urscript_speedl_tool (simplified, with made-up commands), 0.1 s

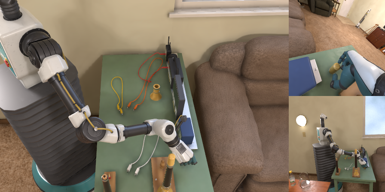R 208 1134 585, 14 98 13, 69 0 -73, 24, tips 17 20 107, 16 74 108, 6 43 74, -10 40 66, -22 39 59. Base. Camera 1922, 1 76 65, 100 -1 0

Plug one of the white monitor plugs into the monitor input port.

speedl(in_tool([0.026, -0.001, -0.118, 0.00, 0.00, 0.00]), a=5)
rq_move(192)
set_thumb([0.000, 0.000, 0.000])
set_index([0.000, 0.000, 0.000])
set_middle([0.000, 0.000, 0.000])
set_ring([0.000, 0.000, 0.000])
set_little([0.000, 0.000, 0.000])
set_base([0.000, 0.000, 0.00])
